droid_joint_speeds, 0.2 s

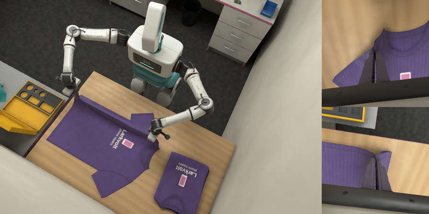R joints 110 58 -117 92 -80 79 -60, 489 -359 879, 0 0 -100, -100 -1 0, 3. L joints 111 46 -118 97 -77 76 -44, 485 257 880, 1 0 -100, 100 0 1, 5. Torso joints 310. Base. Camera 941 413 2456, -39 -13 -91, -47 88 8

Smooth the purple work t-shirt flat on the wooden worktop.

[0.11, -0.16, 0.13, -0.30, 0.12, 0.23, -0.13, 1.00, 0.15, -0.12, 0.09, -0.29, 0.19, 0.21, -0.18, 0.95, 0.001, 0.000, 0.000, 0.00]
